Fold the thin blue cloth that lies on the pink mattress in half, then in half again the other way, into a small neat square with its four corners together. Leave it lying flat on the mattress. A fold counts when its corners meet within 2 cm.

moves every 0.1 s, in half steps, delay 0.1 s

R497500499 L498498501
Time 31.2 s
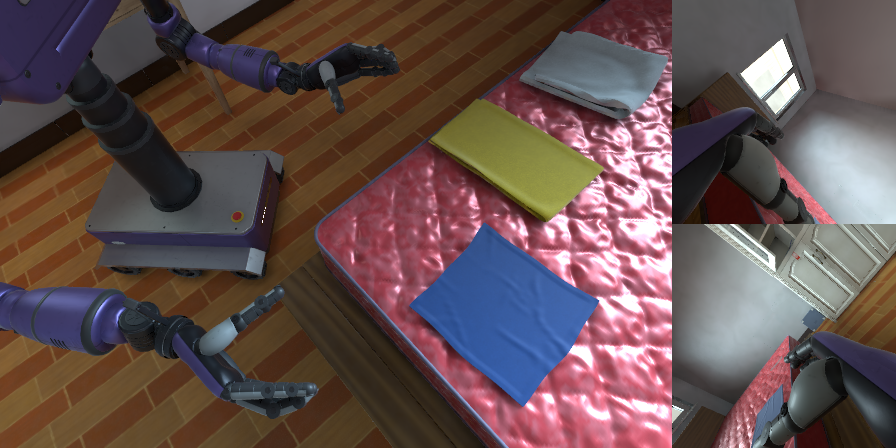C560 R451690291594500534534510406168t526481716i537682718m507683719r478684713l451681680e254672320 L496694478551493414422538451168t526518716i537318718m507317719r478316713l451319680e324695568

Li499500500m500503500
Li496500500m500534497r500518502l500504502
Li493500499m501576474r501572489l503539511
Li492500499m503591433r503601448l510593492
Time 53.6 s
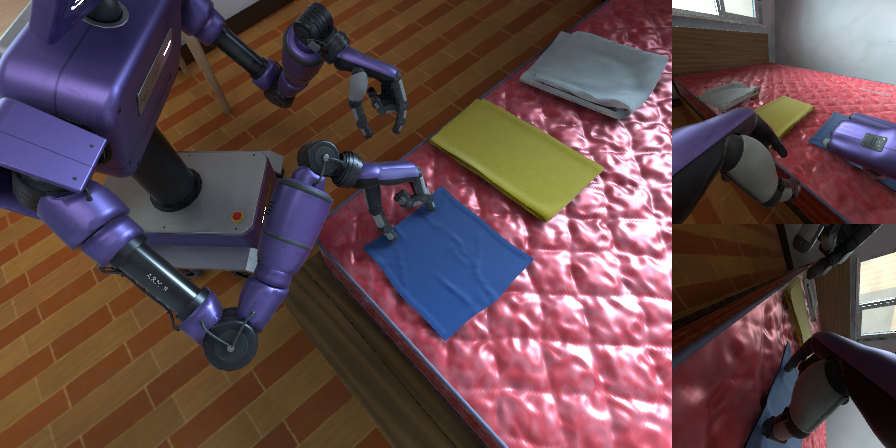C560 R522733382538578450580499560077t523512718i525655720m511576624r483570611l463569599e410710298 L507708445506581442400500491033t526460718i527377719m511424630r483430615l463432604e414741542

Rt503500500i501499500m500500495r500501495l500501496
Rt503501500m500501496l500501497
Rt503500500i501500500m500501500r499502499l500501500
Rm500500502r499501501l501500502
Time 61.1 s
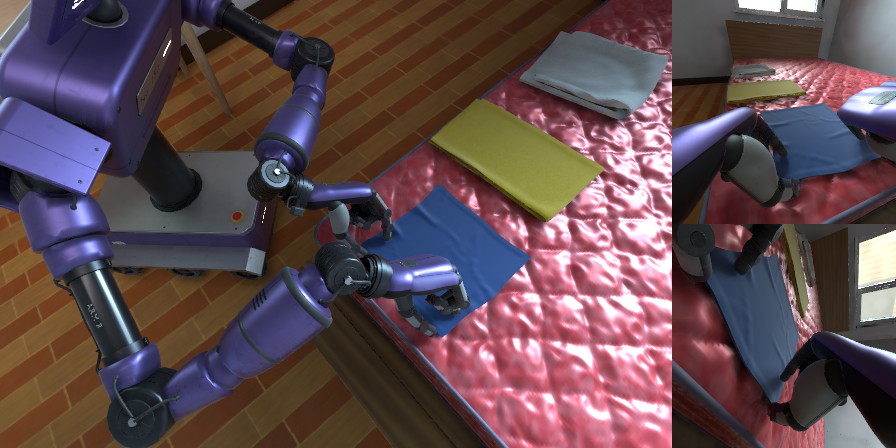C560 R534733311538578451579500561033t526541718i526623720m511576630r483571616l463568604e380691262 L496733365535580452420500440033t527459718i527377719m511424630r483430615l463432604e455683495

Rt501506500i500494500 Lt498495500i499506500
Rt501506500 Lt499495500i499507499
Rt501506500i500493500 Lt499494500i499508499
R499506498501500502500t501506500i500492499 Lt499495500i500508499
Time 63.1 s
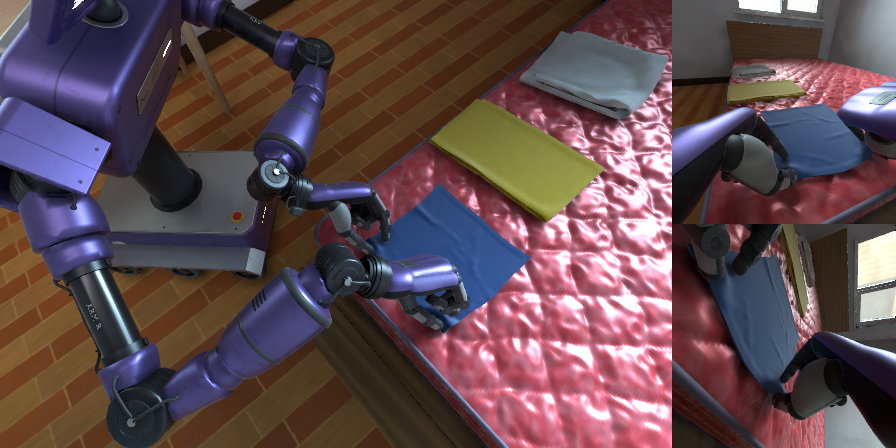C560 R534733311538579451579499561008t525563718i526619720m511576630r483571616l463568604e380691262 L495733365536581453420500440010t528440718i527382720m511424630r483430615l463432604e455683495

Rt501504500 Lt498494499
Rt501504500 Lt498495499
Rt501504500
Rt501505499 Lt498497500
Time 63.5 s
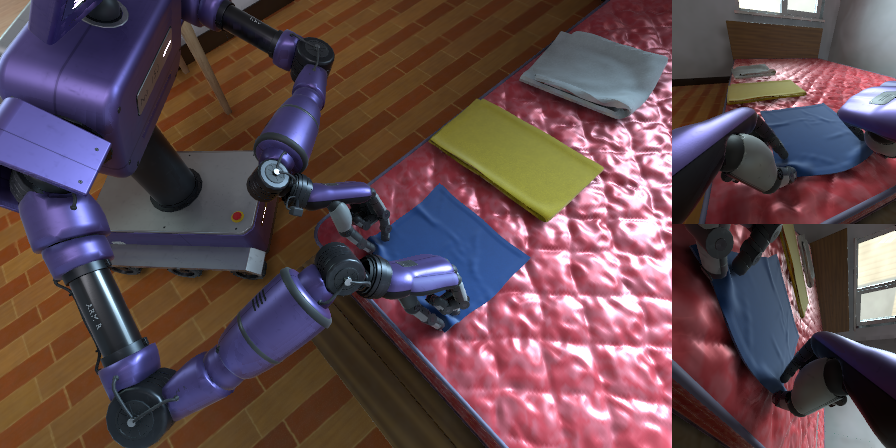C560 R534733311538579451579499561005t525567718i526619720m511576630r483571616l463568604e380691262 L495733365536580453420500440005t528434718i527382720m511424630r483430615l463432604e455683495

Rt501505499
Rt501504500 Lt498497500
Lt498496500
Rt501503500 Lt498495499
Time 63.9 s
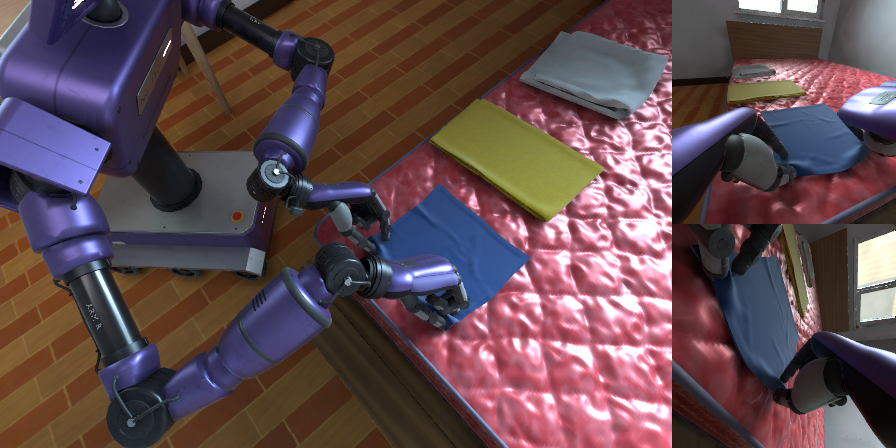C560 R534733311538579451579499561000t525572718i526619720m511576630r483571616l463568604e380691262 L495733365536581453420500440003t528432718i527382720m511424630r483430615l463432604e455683495

Rt501504500 Lt498495499
Lt498495499
R497508499t502507497i502488498m500500498r500500498l500500499
Rt503518492i503476494m500500494r500500495l500501496 L500504500
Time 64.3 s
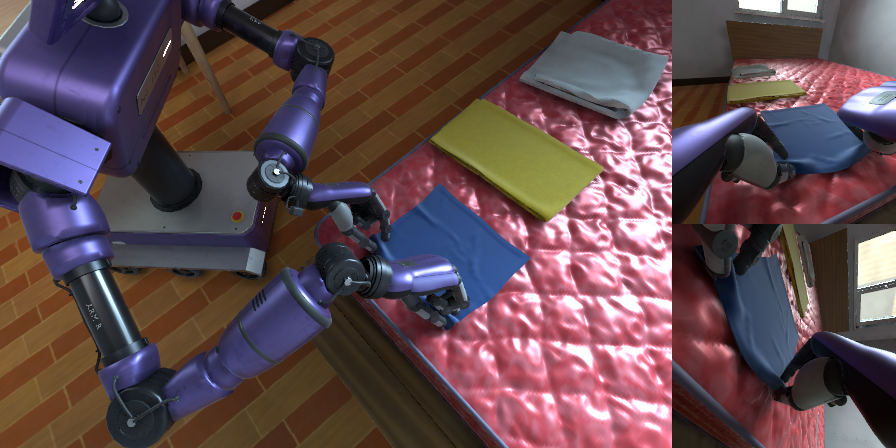C560 R534733311538579451579499561000t525574718i526619720m511576630r483571616l463568604e380691262 L495733365536581453420500440000t528428718i527382720m511424630r483430615l463432604e455683495

Rt504526488i505467490m500499494r500500495l501501495 Lt499497500
R497506499m500500494r500500495l502501496 L500506500
Rt502520492m500500494r500500495l501501496 Lt499499500i500502500
Rm500500495r500501495l501501496 Lt500493497i501511498m500500498r500500498l501500499
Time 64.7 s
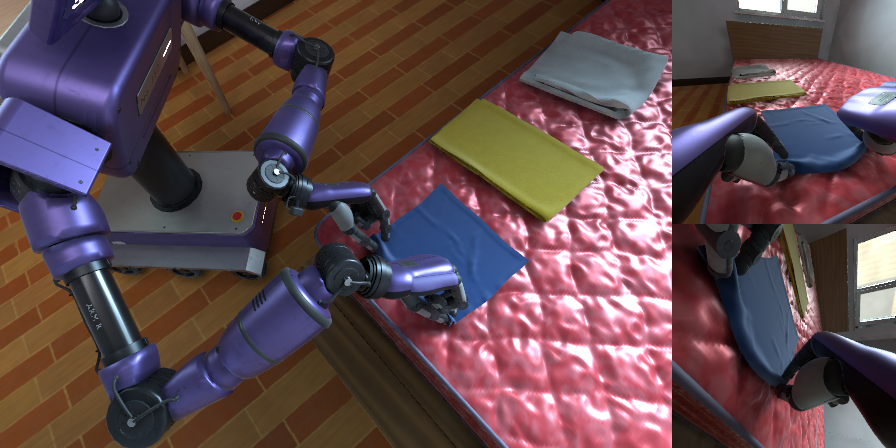C560 R535733311538579451579499561000t527583714i527610718m511576623r483571610l463569599e380692262 L495733365536581453420500440000t528425718i527382720m511424630r483430615l463432604e455683495

Rm500500495r500501495l500501496 Lt500482492i502522494m500500494r500500495l501499496
Rm500500495r499501495l500501496 Lt502473488i504531490m500501494r500500495l501499495
Rm500500495r499501495l500501496 Li503525492m500500494r500500495l501499496
Rm500501495r499501496l500501496 Lt502479491m500500494r500499495l501499496
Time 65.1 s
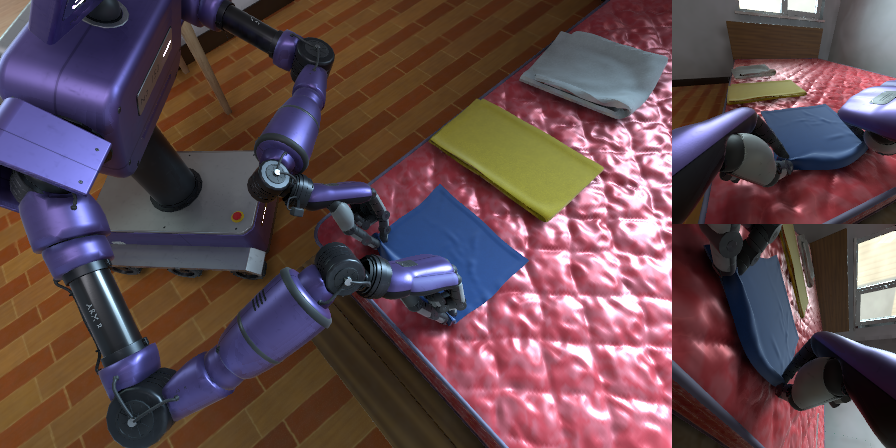C560 R534733311538579451579499561000t527583714i527611718m511576616r483571604l463571594e380692262 L496733365536581453420500440000t527418715i528390718m511424625r483430611l463431600e455683495

Rr500502497l500501497 Lm500500494r500499495l501499496
Rm500502497r500502498l500501498 Lm500500495r500499495l500499496
Rr499503498 Lm500500495r499499495l500499496
Lm500500495r499499495l500499496
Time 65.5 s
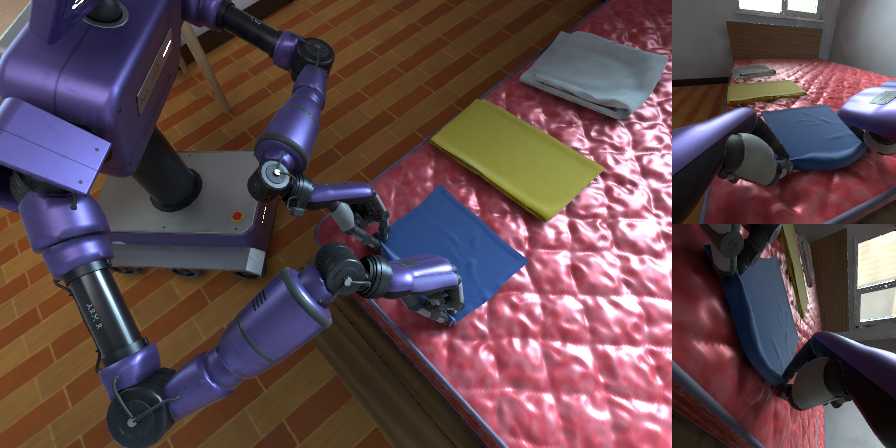C560 R534733311538579451579499561000t527583714i527611718m512578610r483573599l462573589e380692262 L496733365536581453420500440000t527418715i528390718m512424617r483429605l463429595e455683495

Lm500499495r499499496l500499496
Rr500501499 Lm500498497r500498497l500499497
L497500499m500498498r500498498l500499498
R503492501 L501488502m500498499r499497499
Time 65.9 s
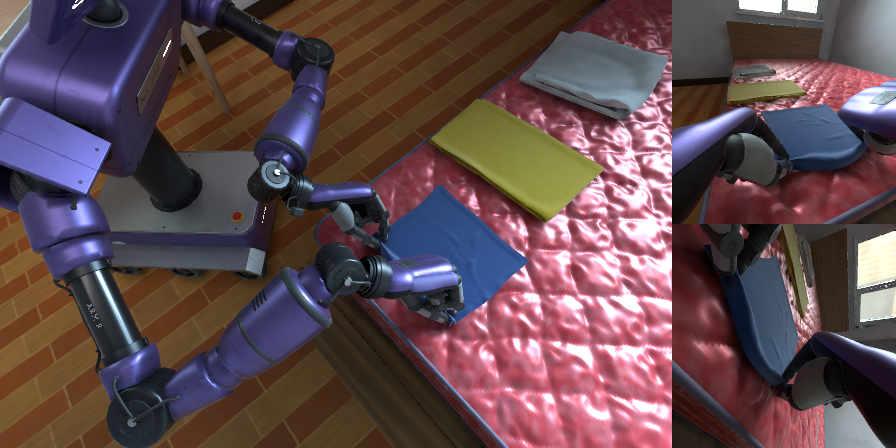C560 R534733311538579451579499561000t527583714i527611718m512578609r482575598l461573589e380692262 L496733365536581453420500440000t527418715i527390718m512423611r483428599l462428590e455683495

R507476506 L506472504r499497499
R514456512 L514454512t502481492i503522493m500499499
R520442516 L520444516t502488495i502515495m500499498r500498498l500499499e517472515
R526442520 L526444520t501494498i501509498e528446521
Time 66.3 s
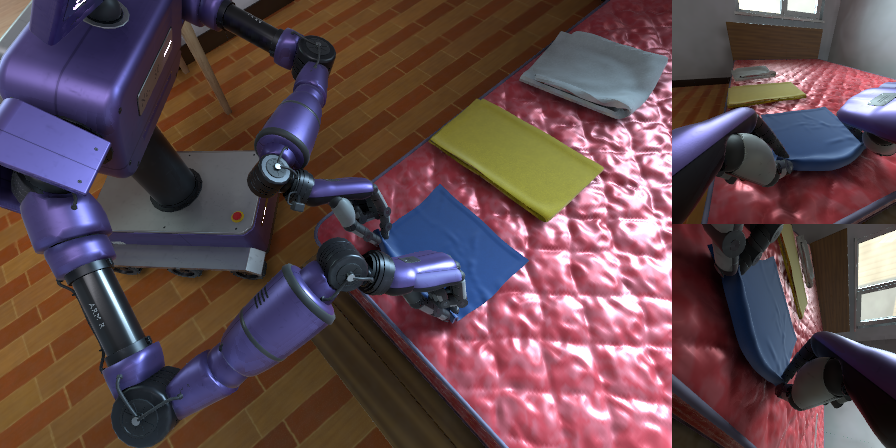C560 R536729313538579451579500561000t527583714i527610718m512578609r482575598l461573589e383691263 L497728366536581453420500440000t527418715i527391718m512421610r482425598l461427589e457681496

R529448523 L526448521t502491497i502512497e530442524
R528454521 L527456523t502487495i503515495m500501501e523460525
R525462522 L526464521e519466525
R514478514 L517478515r499500500l501501501e511478515
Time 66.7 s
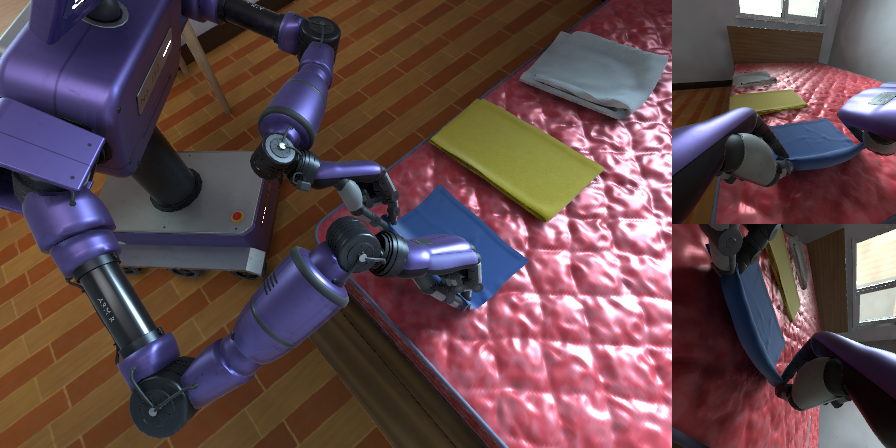C560 R542717317537579451579501561000t527583714i527610718m512578609r482575598l461573589e393688267 L503716370536580452420500440000t527419715i527390718m512421608r482424597l461426588e463670501

R504490505 Lt501490497i501513497e502494506
Lt502487496i502516496
Rt502518493i504477493m500501500 Lt501493497i501511497m499499499l501500500
Rt501511495i502483495m500501499r499501498l500501499 Lt501494498i501509498m499500500
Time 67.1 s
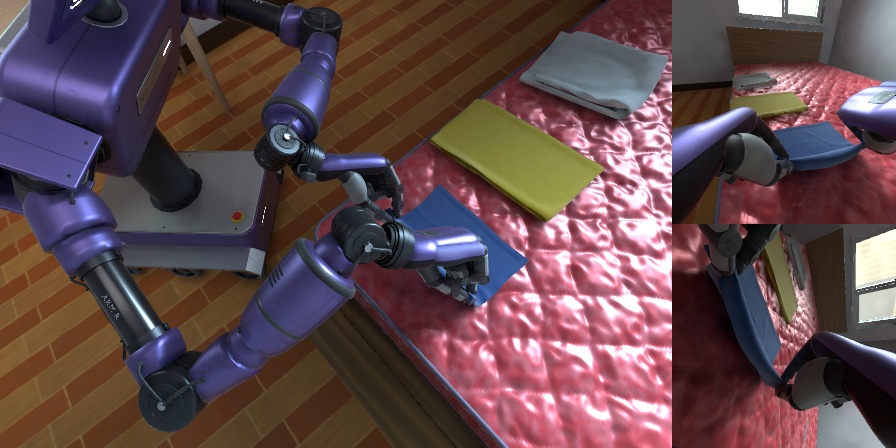C560 R544715319537579451579501561000t527583714i527610718m512578609r482575598l461573589e396687269 L505714372535581453420499440000t527418715i527390718m512421609r482424597l461427589e464665503

Rt500505498i501490497m500501498r499502498
R500498500t500504499i501491498m500500499r500501499 Lm500500501
R501500502 L500498500
Rm500500501l501499501 Li501510497
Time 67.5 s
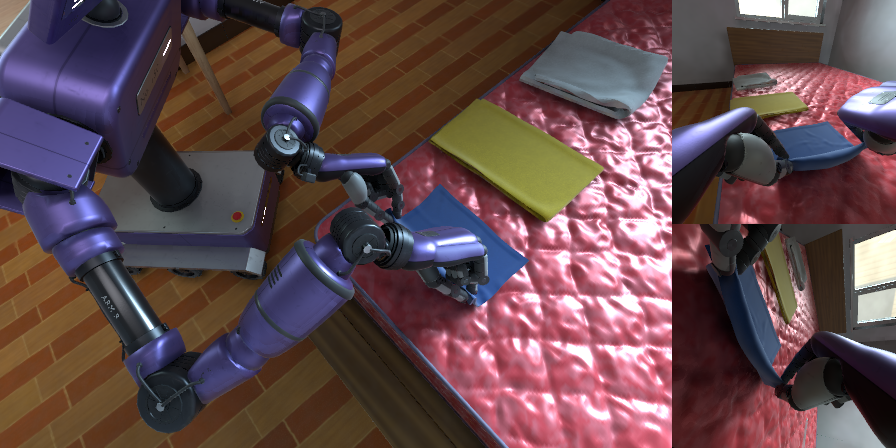C560 R544715319537579451579500561000t527582715i527611718m512579608r482576597l461574588e396688269 L505714372535581453420500440000t526419715i527390719m511421609r482424597l461427588e464665503

L498498501
Ri501490498r499500500
hold
Rt500506498m500500501
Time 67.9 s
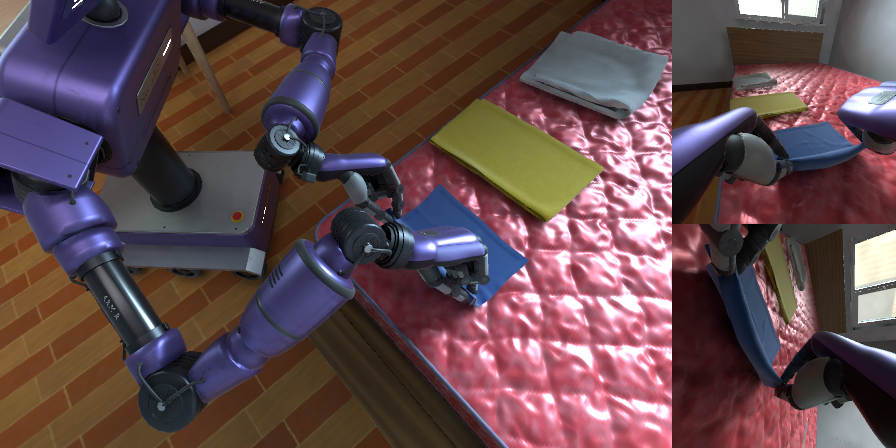C560 R545715319537579451579500561000t527581715i527610719m512579608r482576597l461573588e396688269 L506714372535581453420500440000t526419715i527390719m511421609r482424597l461427588e464665503

Ri502490497
Rt501507497
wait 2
Rt500507498
hold
R510500509 L510500509
R524502520 L527504523
R540508533t500508497i501488497 L542512539t502492497i502511497
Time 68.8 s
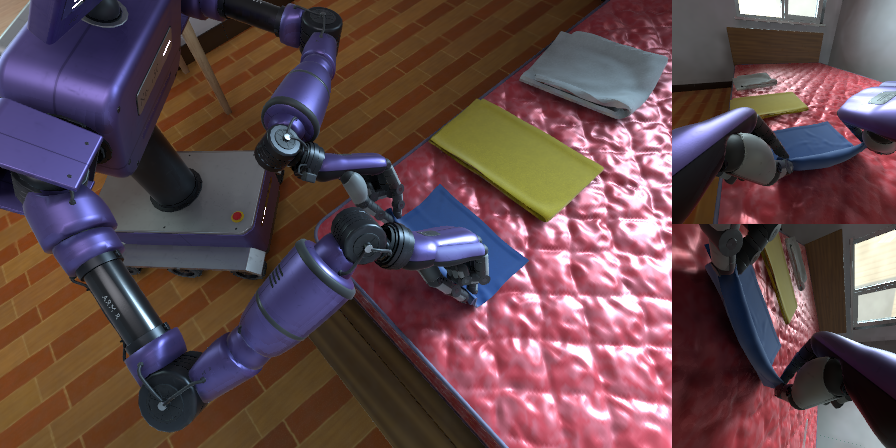C560 R546715320538579451579500561000t527582716i527610719m512579609r482576597l461573589e397688270 L506714373536581453420500440000t526419715i527390719m511421609r482424597l461427588e464666503

R549512540t501511496i502485496 L552516546e512512556
R552518546t501514495i502482495 L556520550t501492497e513510557
R552524546500498496500t501517493i503479494 L556526550t502489496i502514496e508516555
R553528545t502520492i504477493 L556532550499498498500t501486495i502517495e505522552
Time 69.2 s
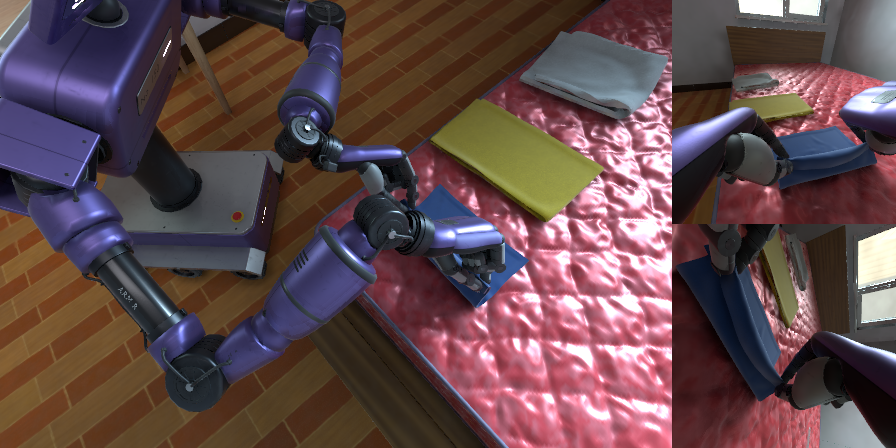C560 R556719328536580451580501560000t527582715i527610719m512579609r482576597l461573589e408690279 L517718382535581453420500440000t527418715i527390719m511421609r482424597l461427588e467666514

R553534545t502523490i504474491 L558536550t502483493i503520494e501522549
R544534538 L549536545t502480492i503523493e500522541
R531522528 L535526533t503478490i504526491
R518510516 L517512519
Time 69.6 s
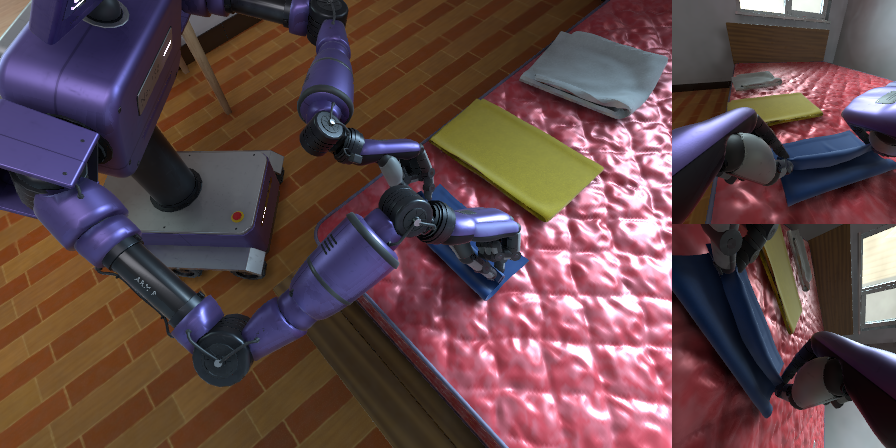C560 R567726337535580451580502560000t527582715i527610719m512579609r482576597l461573589e417693290 L530726392536581453420500439000t527418715i527390719m511421609r482424597l461427588e468669525

R505502507501498493500
Lt503478491i504525492
Rt502519492i504477493
Rt502520491i504476492 Lt502484494i503519494m500500499
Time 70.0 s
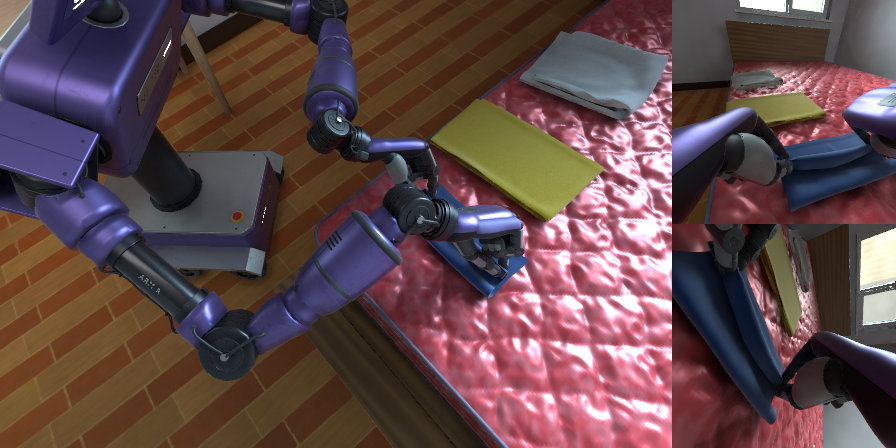C560 R570728339538579451580500561000t527582715i527610719m512579609r482576597l461573589e417695292 L532728395536580452420500439000t527418715i527390718m511421609r482424597l461427588e468670527

Rt501514495i503482495m500500499l501500500 Lt501491497i501512497m500499498r500499498l500499499
Rt500507497i501489497r500501499l501501499 Lt501494498i501509498r500499499l501500499
Rt500507498i501490497 L498498501m500500501l501500500
Rl501500500 Li501510497
R500498500m499500501 Lr500500501
